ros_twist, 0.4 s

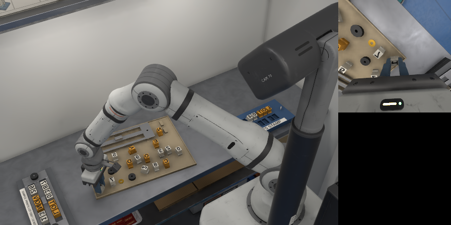R 503 390 33, 0 0 -100, -67 74 0, 20. Base. Camera -361 558 1159, 64 -34 -68, -50 -86 -4

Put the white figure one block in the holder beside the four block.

twist: {linear: {x: 0.001, y: 0.000, z: 0.022}, angular: {x: 0.00, y: 0.00, z: 0.00}}
gripper: {position: 0.000}
cmd_vel: {linear: {x: 0.000, y: 0.000}, angular: {z: 0.000}}
